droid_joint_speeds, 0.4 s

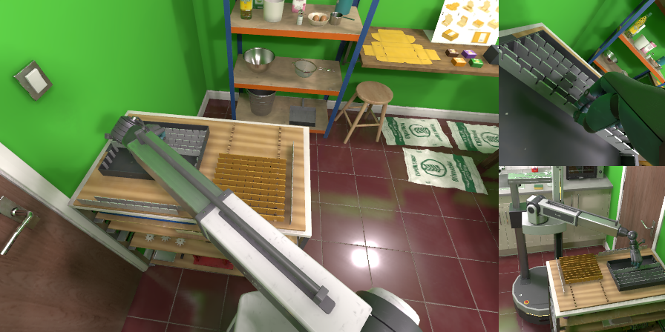R joints -57 87 286 -32 -65 61, 579 667 951, 1 1 -100, 100 7 1, 0, tips 15 41 122, 24 53 121, 7 54 122, -8 29 64, -17 31 57. Torso joints 698. Base. Head 10 53. Camera 26 186 1669, 59 11 -80, 18 -98 0

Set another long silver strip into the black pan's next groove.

[-0.01, -0.05, 0.013, -0.02, 0.00, 0.01, 1.00, -0.002, -0.025, 0.012, 0.004, 0.012, 0.004, 0.003, 0.011, 0.009, 0.000, 0.000, 0.000, 0.000, 0.000, 0.000, 0.000, 0.000, 0.000, 0.000, 0.00, 0.00]
